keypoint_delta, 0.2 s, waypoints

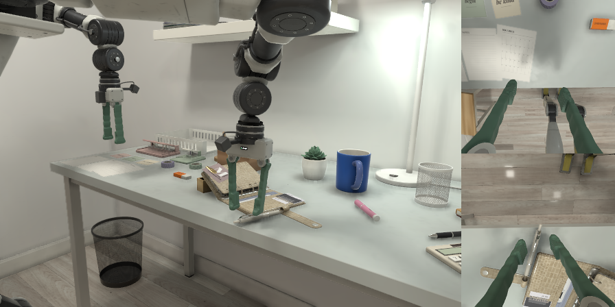R 37 303 797, -4 100 -3, -86 -2 51, 45. L -387 209 1181, 0 100 0, 65 0 -76, 83. Camera 346, 0 22 98, 100 0 0

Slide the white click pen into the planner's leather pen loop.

R500500503513500507491500493 L500500500
